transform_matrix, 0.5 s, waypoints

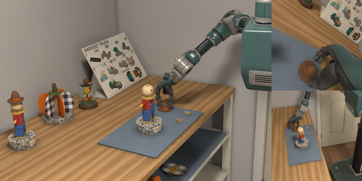R 533 -285 50, -1 0 -100, 94 -35 -1, 53, tips 15 13 124, 24 81 125, 6 81 126, -10 40 66, -21 39 60. Base. Camera -116 1485 816, 39 -85 -35, -92 -40 -5
matrix: 0.348 0.937 -0.009 0.533 0.937 -0.348 0.003 -0.285 -0.001 -0.010 -1.000 0.050; gripper: 0.053; thumb: 0.015 0.013 0.124; index: 0.024 0.081 0.125; middle: 0.006 0.081 0.126; ring: -0.010 0.040 0.066; little: -0.021 0.039 0.060
base: 0.000 0.000 0.000

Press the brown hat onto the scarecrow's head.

matrix: 0.348 0.938 -0.008 0.533 0.938 -0.348 0.002 -0.286 -0.001 -0.009 -1.000 0.028; gripper: 0.031; thumb: 0.015 0.022 0.124; index: 0.024 0.072 0.125; middle: 0.006 0.071 0.125
